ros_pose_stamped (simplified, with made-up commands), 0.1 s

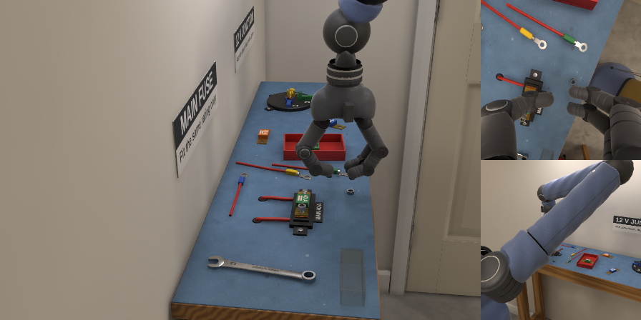R 639 -57 52, 0 1 -100, -97 -26 0, 22, tips 0 -23 159, 15 22 161, -15 21 160. Camera 617 902 550, 19 -88 -44, -98 -19 -3
pose: {position: {x: 0.6393, y: -0.0572, z: 0.0515}, orientation: {x: -0.794, y: 0.608, z: 0.002, w: 0.004}}
gripper: {position: 0.0218}
thumb: {thumb_x: 0.0000, thumb_y: -0.0230, thumb_z: 0.1587}
index: {index_x: 0.0152, index_y: 0.0216, index_z: 0.1606}
middle: {middle_x: -0.0152, middle_y: 0.0211, middle_z: 0.1596}

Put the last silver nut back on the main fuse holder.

pose: {position: {x: 0.6257, y: -0.0792, z: 0.0463}, orientation: {x: -0.834, y: 0.551, z: 0.001, w: 0.000}}
gripper: {position: 0.0220}
thumb: {thumb_x: 0.0000, thumb_y: -0.0229, thumb_z: 0.1587}
index: {index_x: 0.0152, index_y: 0.0217, index_z: 0.1605}
middle: {middle_x: -0.0152, middle_y: 0.0212, middle_z: 0.1596}
